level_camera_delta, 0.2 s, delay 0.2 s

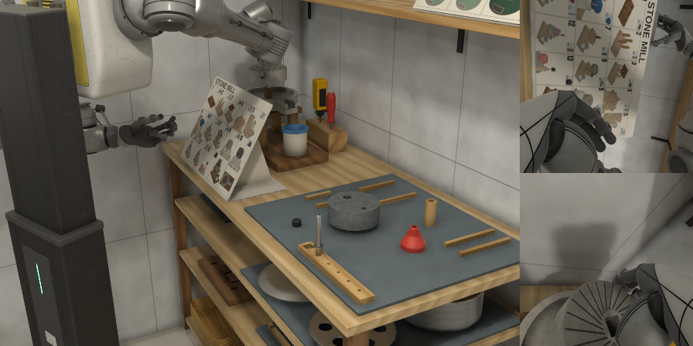R 5 450 2029, 1 100 0, 29 -1 96, 104, tips 8 -16 130, 26 123 128, 7 124 130, -12 121 127. L -281 491 1636, 78 -49 -39, -63 -53 -57, 29, tips 15 -28 134, 26 -73 135, 6 -74 135, -11 -44 71. Base. Camera 1520, -1 37 93, 100 3 0

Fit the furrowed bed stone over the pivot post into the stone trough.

R501495498500500500500t501544503i497473507m499481502r502491502 L500500499500500500501t500500499i500500500m500500500r500500500 B500500500
